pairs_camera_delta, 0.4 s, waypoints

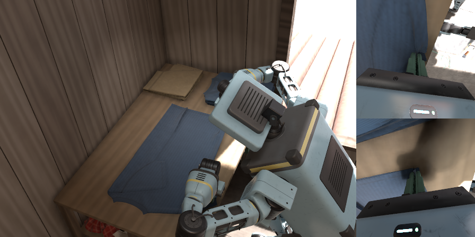R 252 7 2035, 7 73 68, 90 25 -36, 3. L 140 350 1669, 7 74 67, 90 24 -36, 3. Base. Camera 1402, -8 -74 -67

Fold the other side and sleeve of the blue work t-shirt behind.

R: position x=-1 y=-6 z=-3 rotation rx=-0.1 ry=+0.2 rz=-0.1 grip=-3 | L: position x=-4 y=-18 z=-15 rotation rx=-0.2 ry=+0.7 rz=+0.0 grip=-1
